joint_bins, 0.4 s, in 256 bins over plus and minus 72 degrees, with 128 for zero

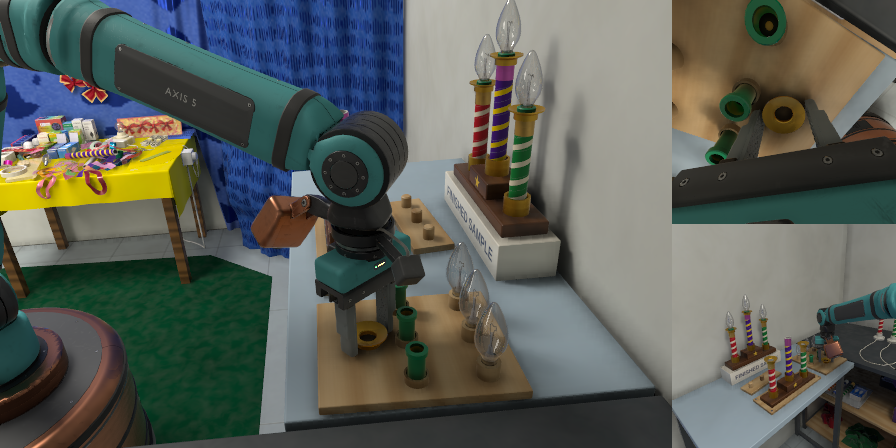R joints 28 26 84 0 70 -155, 798 -396 27, 0 0 -100, -80 -60 0, 51. Camera 739 -896 430, 5 89 -45, 99 -9 -6

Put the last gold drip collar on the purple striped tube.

128 128 128 128 128 128 105
